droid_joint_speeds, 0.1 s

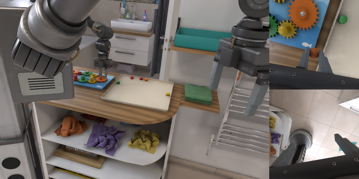R joints -30 137 33 101 -74 37 132, 476 -436 414, 0 0 -100, 0 -100 0, 110. L joints 82 79 -107 127 -71 -15 16, 316 461 90, 0 0 -100, 87 -50 0, 25. Torso joints 791. Base. Camera 140 -755 619, 28 85 -45, 96 -28 6

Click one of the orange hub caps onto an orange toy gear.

[0.00, 0.00, 0.00, 0.00, 0.00, 0.00, 0.00, 0.00, -0.03, 0.38, 0.11, -0.56, 0.08, 0.26, -0.91, 0.89, 0.000, 0.000, 0.000, 0.00]
